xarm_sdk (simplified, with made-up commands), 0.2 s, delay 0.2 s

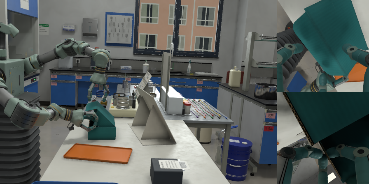R 572 -97 951, 89 34 -29, 6 56 83, 4, tips 0 -10 132, 13 9 133, -4 3 132. L 545 16 1061, -15 -1 -99, 99 6 -16, 89, tips 0 53 147, 46 -26 147, -46 -26 147. Base. Camera 704 -1581 1389, 6 98 -17, 100 -5 5
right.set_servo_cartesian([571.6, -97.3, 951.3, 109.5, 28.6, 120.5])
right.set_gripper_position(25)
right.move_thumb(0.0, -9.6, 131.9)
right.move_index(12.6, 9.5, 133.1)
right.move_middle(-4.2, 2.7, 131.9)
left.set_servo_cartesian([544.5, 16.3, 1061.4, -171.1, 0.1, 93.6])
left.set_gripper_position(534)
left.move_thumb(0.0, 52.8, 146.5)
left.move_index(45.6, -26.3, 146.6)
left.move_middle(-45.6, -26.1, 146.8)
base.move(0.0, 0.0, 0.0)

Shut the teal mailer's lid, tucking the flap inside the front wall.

right.set_servo_cartesian([571.6, -97.1, 951.0, 109.5, 28.7, 120.6])
right.set_gripper_position(0)
right.move_thumb(0.0, -8.4, 131.1)
right.move_index(10.1, 5.5, 131.0)
right.move_middle(-1.2, 2.1, 130.2)
left.set_servo_cartesian([544.4, 13.9, 1014.2, -171.3, 0.4, 94.6])
left.set_gripper_position(536)
left.move_thumb(0.0, 53.4, 146.3)
left.move_index(45.5, -26.5, 146.4)
left.move_middle(-45.4, -26.3, 146.7)
base.move(-0.2, 0.0, 0.0)
